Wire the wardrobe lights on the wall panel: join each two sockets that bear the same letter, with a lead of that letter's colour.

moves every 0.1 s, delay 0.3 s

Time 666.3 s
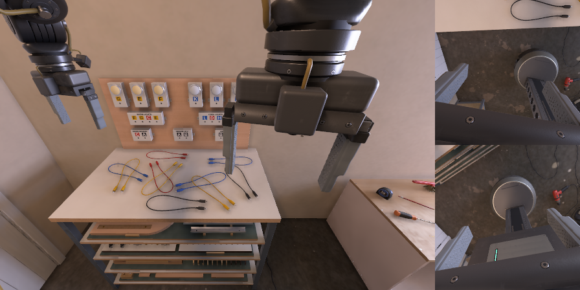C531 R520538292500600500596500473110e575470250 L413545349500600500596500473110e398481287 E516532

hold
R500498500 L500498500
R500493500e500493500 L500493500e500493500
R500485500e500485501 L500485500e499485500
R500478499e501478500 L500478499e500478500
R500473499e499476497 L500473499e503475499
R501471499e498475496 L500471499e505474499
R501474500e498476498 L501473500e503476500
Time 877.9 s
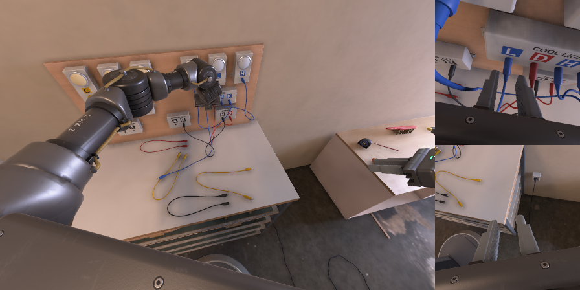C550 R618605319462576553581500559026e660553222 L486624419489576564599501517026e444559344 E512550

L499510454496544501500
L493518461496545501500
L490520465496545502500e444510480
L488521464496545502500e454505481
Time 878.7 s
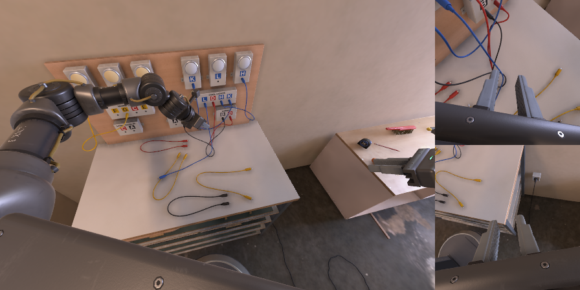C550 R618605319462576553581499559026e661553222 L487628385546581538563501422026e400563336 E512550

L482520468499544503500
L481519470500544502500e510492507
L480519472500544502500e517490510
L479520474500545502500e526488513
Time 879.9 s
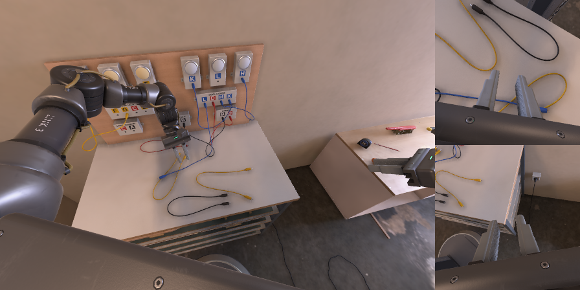C550 R618605319462576553581499559026e661553222 L463651353523585453409501458026e414557341 E512550

L471520498499545501500e541512501
L470520500499545501500e532513499
L470520501498544501500e524513497
L471520501498544501500e516512498
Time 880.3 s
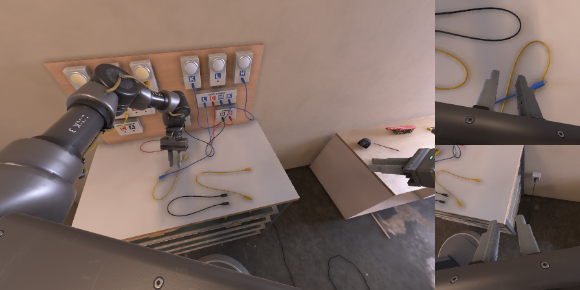C550 R618604319462576553581499559026e661553222 L450660351487584448403500524026e437559344 E512550

L472519502499544501500e507508499
L476516502499539501500e501509500
L482512503499529501500e496506498
L490507502500517501500e496506499
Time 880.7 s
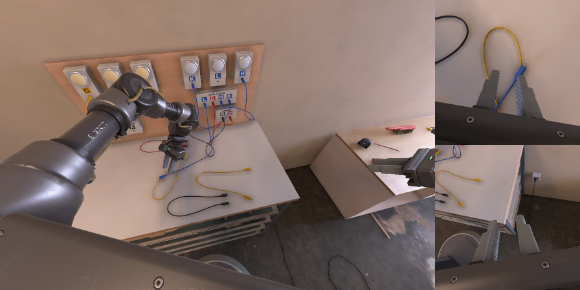C550 R618604319462576553581499559026e661553222 L440666352462583459428501569026e443563344 E512550

hold
L499501500500502500500
hold
hold
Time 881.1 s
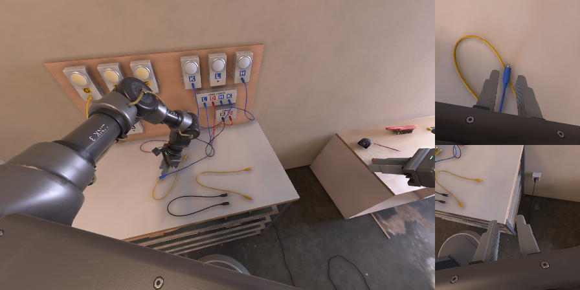C550 R618604319462576553581499559026e661553222 L434671353449582475456501590026e443566343 E512550

L496507499500498502500
L493515498499496503500
L492524497499495503500
L495526499500497502500
L498522499500499501500e506527493
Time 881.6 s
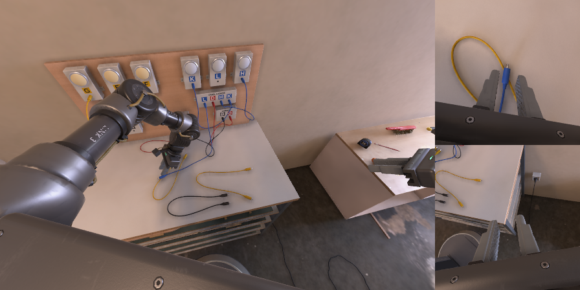C550 R618605319462576553581499559026e661553222 L433672353448581474455500590026e443567343 E512550

L499515500
L499507499
L500503500500500500475
hold
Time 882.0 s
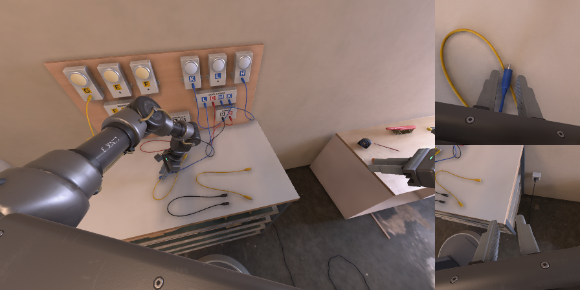C550 R618605319462576553581499559026e661553222 L431682352447580471452500588026e446579340 E512550

hold
hold
hold
hold
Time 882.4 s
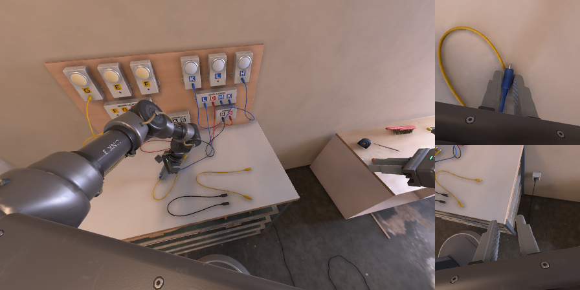C550 R618605319462576553581499559026e661553222 L431683352447580471452500588012e447580340 E512550

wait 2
L500494500
L500487500
L499477500
L499472500
L500475500
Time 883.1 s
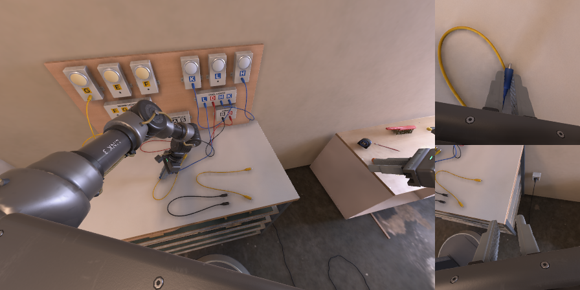C550 R618605319462576553581499559026e661553222 L431682352447580471452500588012e447579340 E512550

L500483499
L500491499
hold
hold
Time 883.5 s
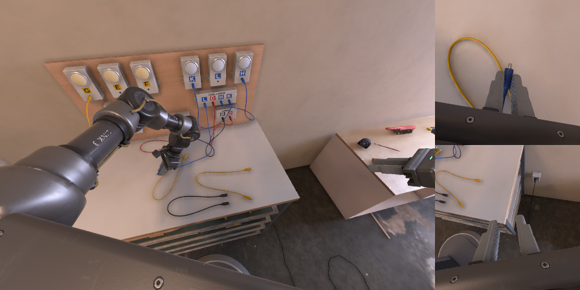C550 R618605319462576553581499559026e661553222 L431673352447580471452500588012e442571343 E512550

hold
L505496500501493499500
L512491501502485497500
L523484502505473495500
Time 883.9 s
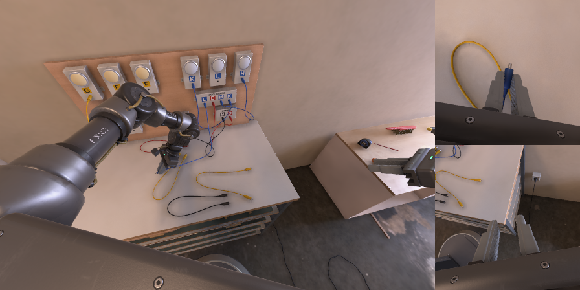C550 R618605319462576553581499559026e661553222 L431671352447580471452500588012e442569343 E512550

L530479502506464493500e482482503
L535475503508459493500e476478503
L536473504509458494500e471475502
L536474504510458495500e465478500
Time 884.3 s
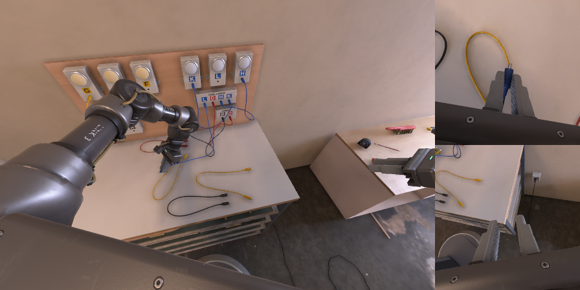C550 R618605319462576553581499559026e661553222 L437666352459583463432499573012e440567343 E512550

L536474505510457496500e461483497
L535474507510457498500
L534474508509457500500
L533472510508456501500e476488497
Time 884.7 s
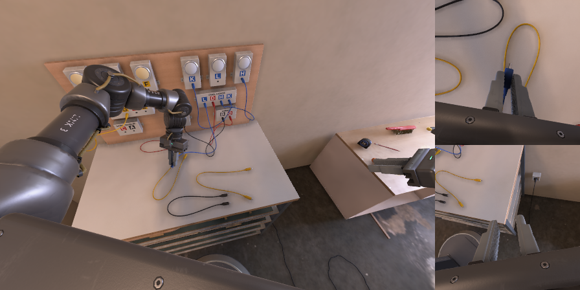C550 R618605319462576553581500559026e661553222 L452657354489591459403499524012e429558344 E512550

L534472511506456502500e485487497
L534472512505456502500e490490499
L533473512503456502500e494495499
L531472514502456501500e497493499
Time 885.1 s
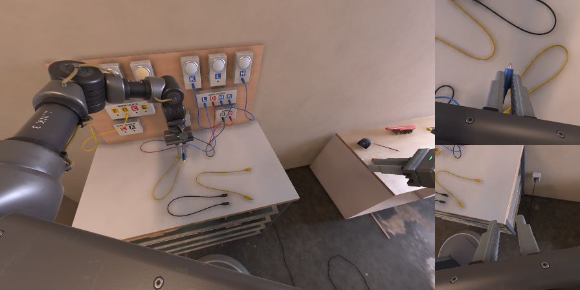C550 R618605319462576553581499559026e661554222 L465646357510595471406499467012e417554342 E512550

L531473515500456500500
L531472517500455499500
L531473517499456498500
L531472519499456496500
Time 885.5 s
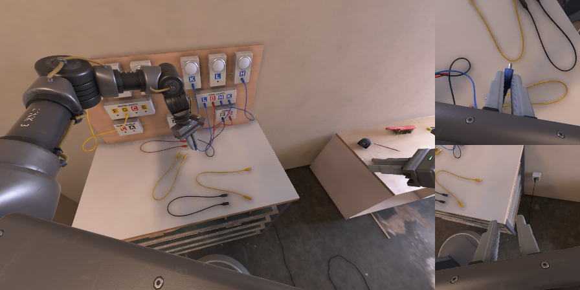C550 R618605319462576553581499559026e661554222 L478636363521596484441500419012e414551341 E512550

L531472520499456494500
L530472521501456493500
L528472522502457492500
L528471524504457491500e512492502
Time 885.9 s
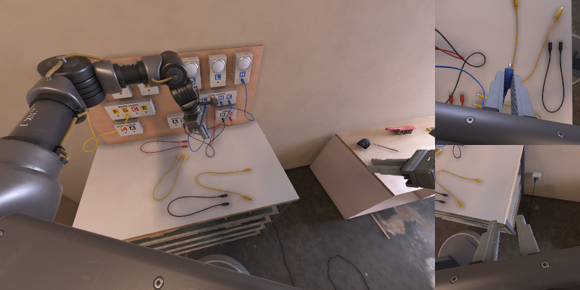C550 R618606319462576553581499559026e661553222 L490625370530595499497500400012e416550342 E512550

L527472525505457491500
L527471525506457492500
L526470525507457493500e537478503
L523473528508456494500e547471501
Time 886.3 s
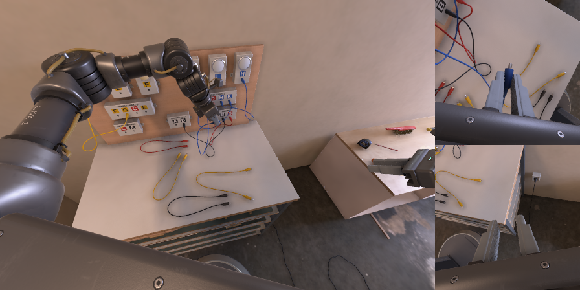C550 R618604319462576553581499559026e661553222 L503611380534591525559500419012e422546343 E512550

L517477533509457496500e556466497
L507485546507459498500e561478495
L497492557505462499500
L489500556502470500500
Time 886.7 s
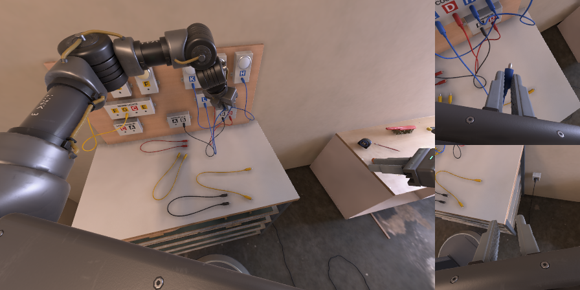C550 R618604319462576553581499559026e661553222 L511601391519584550594499465012e440537344 E512550

L486505550501477500500
L485506543501482500500
L487505535501485501500
L491503524500489501500
